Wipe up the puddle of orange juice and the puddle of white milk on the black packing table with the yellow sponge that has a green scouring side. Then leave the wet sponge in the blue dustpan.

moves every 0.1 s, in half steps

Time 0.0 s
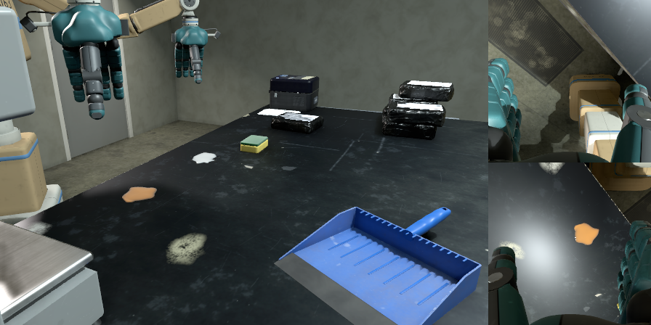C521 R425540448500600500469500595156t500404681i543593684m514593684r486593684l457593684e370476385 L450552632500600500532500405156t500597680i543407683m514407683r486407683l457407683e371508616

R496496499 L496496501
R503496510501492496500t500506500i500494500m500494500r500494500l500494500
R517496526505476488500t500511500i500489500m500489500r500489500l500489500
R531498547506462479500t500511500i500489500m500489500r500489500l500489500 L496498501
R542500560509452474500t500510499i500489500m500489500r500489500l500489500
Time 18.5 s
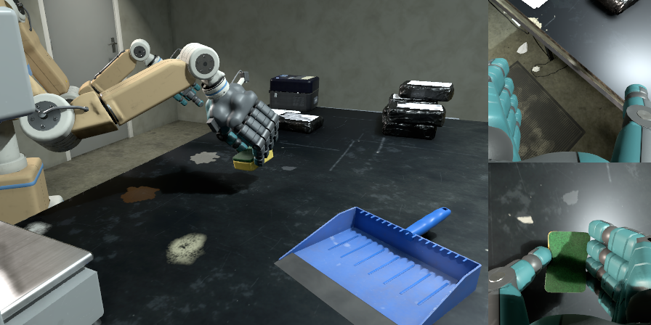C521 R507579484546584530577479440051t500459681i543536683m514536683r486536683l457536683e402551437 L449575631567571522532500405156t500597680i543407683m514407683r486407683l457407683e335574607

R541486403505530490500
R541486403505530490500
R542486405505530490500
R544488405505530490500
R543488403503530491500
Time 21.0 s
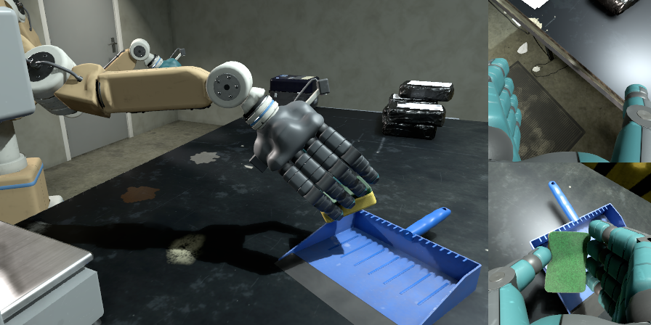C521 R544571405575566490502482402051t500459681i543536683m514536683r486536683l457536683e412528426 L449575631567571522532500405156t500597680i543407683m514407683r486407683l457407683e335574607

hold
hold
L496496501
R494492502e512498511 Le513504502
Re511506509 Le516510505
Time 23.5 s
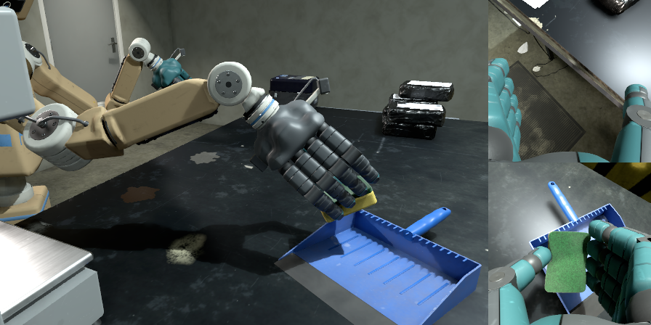C521 R544571405575566490502482402051t500459681i543536683m514536683r486536683l457536683e415552418 L448575631567571522532500405156t500597680i543407683m514407683r486407683l457407683e356594628

R496498501
hold
hold
hold
hold
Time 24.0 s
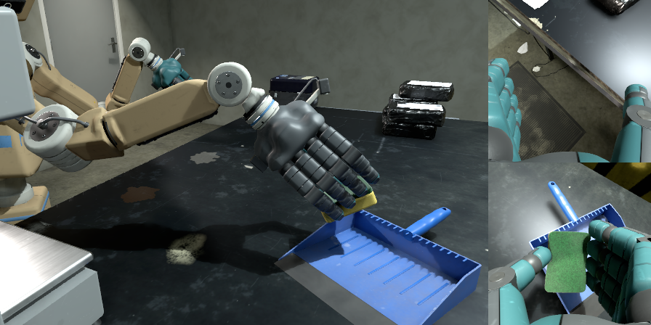C521 R544571405575566490502482402051t500459681i543536683m514536683r486536683l457536683e415553418 L448575631567571522532500405156t500597680i543407683m514407683r486407683l457407683e356594628

hold
R497496499500502500500
R507494481501514496500
R517496461501528491500
R525504446503540489500
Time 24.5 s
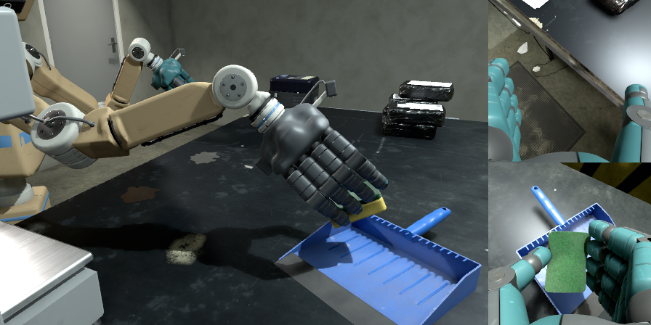C521 R548571398575563480487484402051t500459681i543536683m514536683r486536683l457536683e417552421 L448575631567571522532500405156t500597680i543407683m514407683r486407683l457407683e356594628

R526514444502544487500
R517534461499530490500
R505552482
R495556491
R493548498
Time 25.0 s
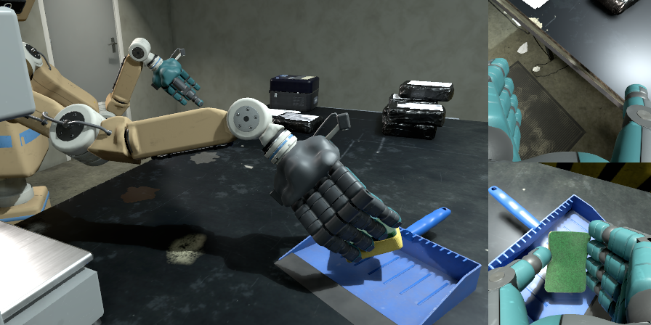C521 R552584390574559468470486406051t500459681i543536683m514536683r486536683l457536683e422554428 L448575631567571522532500405156t500597680i543407683m514407683r486407683l457407683e356594628

R494532500
R495518504
R492506502
hold
R492496500
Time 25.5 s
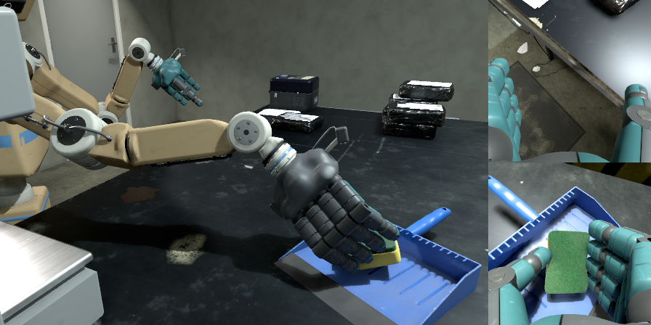C521 R552588390574559467470485406051t500459681i543536683m514536683r486536683l457536683e421557429 L448575631567571522532500405156t500597680i543407683m514407683r486407683l457407683e356594628

hold
hold
hold
R492494502
R489494505
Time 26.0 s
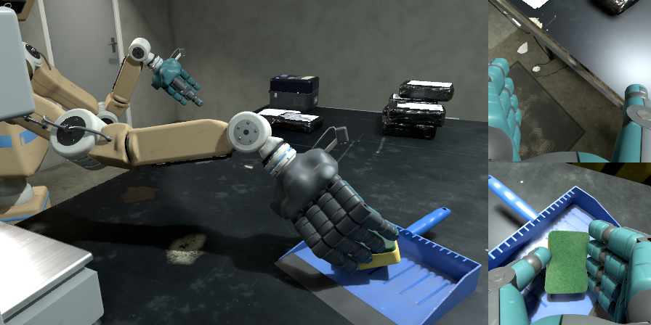C521 R552588390574559467470486406051t500459681i543536683m514536683r486536683l457536683e421557429 L448575631567571522532500405156t500597680i543407683m514407683r486407683l457407683e356594628

hold
hold
hold
Ri500501500m500501500r500501500l500501500
Rt500497499i500504500m500504500r500504500l500504500
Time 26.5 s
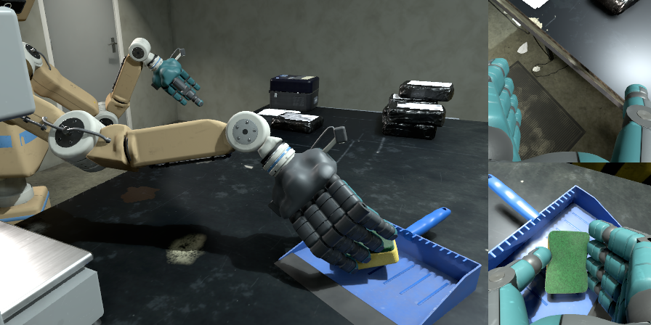C521 R551588390574559467470485406051t500459681i543536683m514536683r486536683l457536683e421558428 L448575631567571522532500405156t500597680i543407683m514407683r486407683l457407683e356594628

Rt500490499i500511500m500511500r500511500l500511500
Rt500486500i500515500m500515500r500515500l500515500
Rt500487500i500513500m500513500r500514500l500513500
Rr500508500
Rt500495500
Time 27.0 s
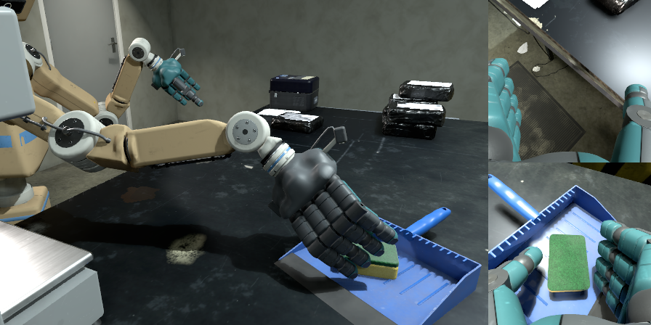C521 R551588390574559467470486406081t500445681i543553683m514553683r486553683l457553683e421558428 L448575631567571522532500405156t500597680i543407683m514407683r486407683l457407683e356594628

hold
R494490502
R494474502
R494452502
R492430502
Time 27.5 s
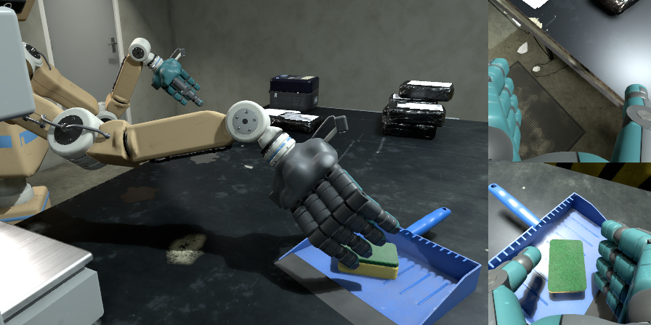C521 R551582390574559467470486406083t500444681i543553683m514553683r486553683l457553683e421556427 L448575631567571522532500405156t500597680i543407683m514407683r486407683l457407683e356594628

R490416501
R478414505
R463420509
R445430511
R433440514
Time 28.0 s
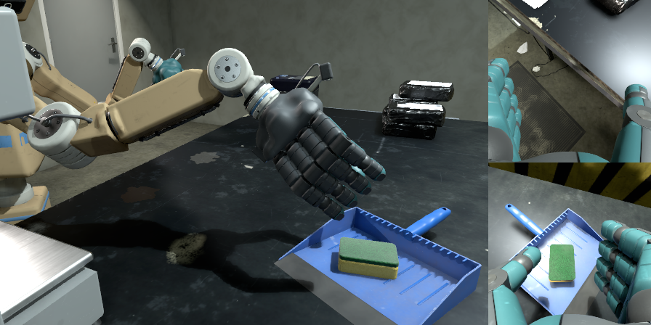C521 R542561393574559467470485406083t500444681i543553683m514553683r486553683l457553683e417552419 L448575631567571522532499405156t500597680i543407683m514407683r486407683l457407683e356594628

R438452515
R452464513503500501500
R473480508 L499498503
hold
hold
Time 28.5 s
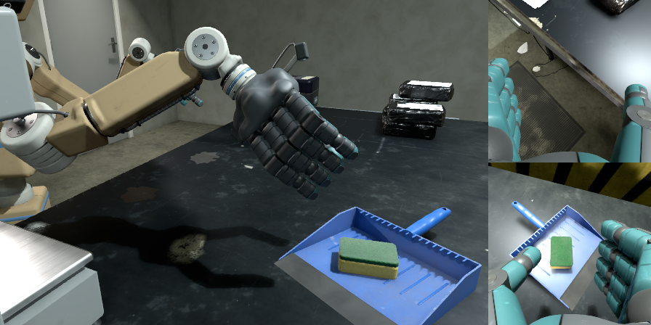C521 R534555396574559467470486406083t500444681i543553683m514553683r486553683l457553683e410551411 L449575632567571522532500405156t500597680i543407683m514407683r486407683l457407683e356594628

hold
hold
hold
R496496499
hold
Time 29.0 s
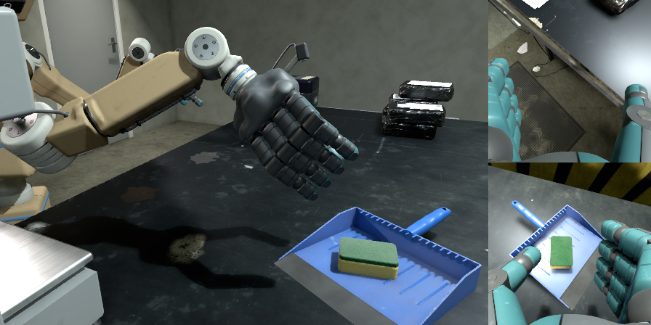C521 R534556395574560468470486406083t500444681i543553683m514553683r486553683l457553683e410550411 L448575631567571522532500405156t500597680i543407683m514407683r486407683l457407683e356594628

hold
hold
hold
hold
hold
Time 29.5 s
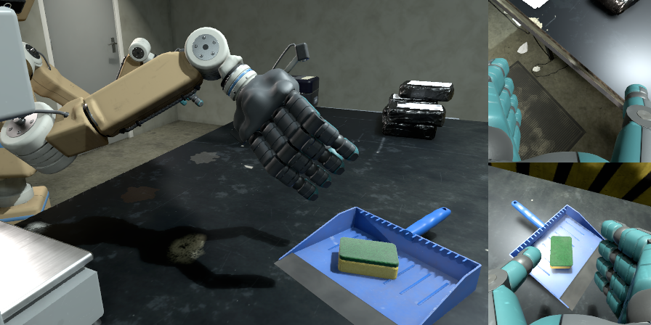C521 R534556395574560468470486406083t500444681i543553683m514553683r486553683l457553683e410550411 L448575631567571522532500405156t500597680i543407683m514407683r486407683l457407683e356594628

hold
hold
hold
hold
hold
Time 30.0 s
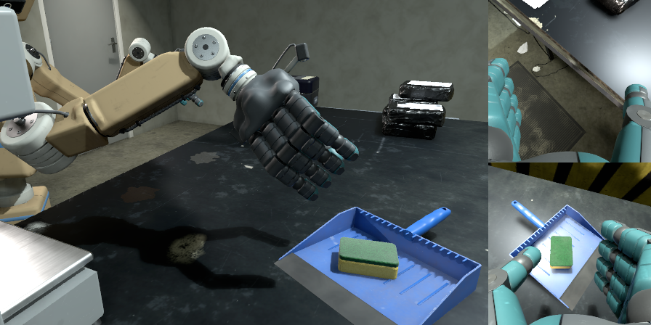C521 R534556395573560468470486406083t500444681i543553683m514553683r486553683l457553683e410550411 L448575631567571522532500405156t500597680i543407683m514407683r486407683l457407683e356594628

hold
hold
hold
hold
hold
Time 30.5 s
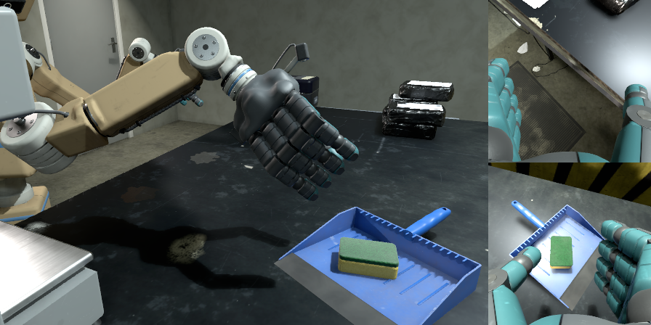C521 R534556395573560468470486406083t500444681i543553683m514553683r486553683l457553683e410550411 L448575631567571522532500405156t500597680i543407683m514407683r486407683l457407683e356594628

done
